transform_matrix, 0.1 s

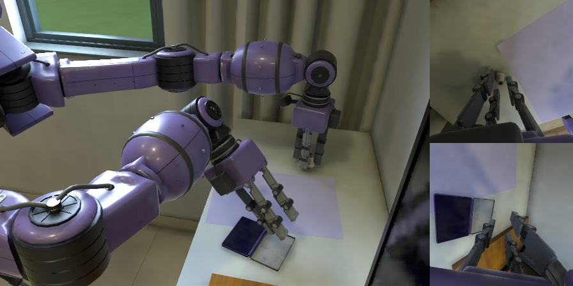R 751 76 78, 66 -19 -73, 68 -24 69, 30. L 807 371 34, 0 0 -100, -26 -96 0, 23. Camera 751 -469 608, -18 82 -55, 98 22 0
right matrix: 0.311 0.685 0.659 0.751 0.950 -0.245 -0.194 0.076 0.028 0.686 -0.727 0.078; gripper: 0.030
left matrix: 0.965 -0.263 -0.001 0.807 -0.263 -0.965 0.002 0.371 -0.001 -0.002 -1.000 0.034; gripper: 0.023

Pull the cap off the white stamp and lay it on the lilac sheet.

right matrix: 0.315 0.720 0.618 0.750 0.941 -0.324 -0.102 0.078 0.127 0.613 -0.780 0.092; gripper: 0.033
left matrix: 0.965 -0.263 0.000 0.801 -0.263 -0.965 0.002 0.354 -0.001 -0.002 -1.000 0.047; gripper: 0.017
